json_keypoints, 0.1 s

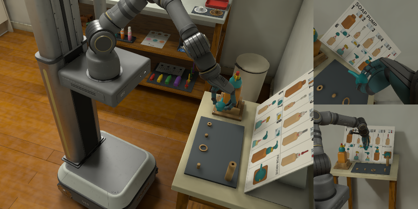R 567 -41 180, 0 -1 -100, 100 2 0, 25, tips 13 20 104, 20 57 105, 5 58 105. Base. Camera 711 -759 812, -34 65 -68, 87 49 3
{"arm": {"points": [567.3, -40.4, 300.3, 544.4, -41.6, 180.4, 589.8, -40.9, 180.3], "thumb": [13.4, 19.6, 104.3], "index": [20.5, 56.9, 105.5], "middle": [5.4, 58.2, 105.0]}, "base": [0.0, 0.0, 0.000]}

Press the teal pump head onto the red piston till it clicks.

{"arm": {"points": [566.0, 18.9, 329.6, 550.8, 18.5, 209.6, 581.1, 18.7, 209.6], "thumb": [14.7, 31.4, 101.4], "index": [19.4, 50.6, 103.8], "middle": [5.2, 53.2, 103.7]}, "base": [0.1, 0.0, 0.000]}
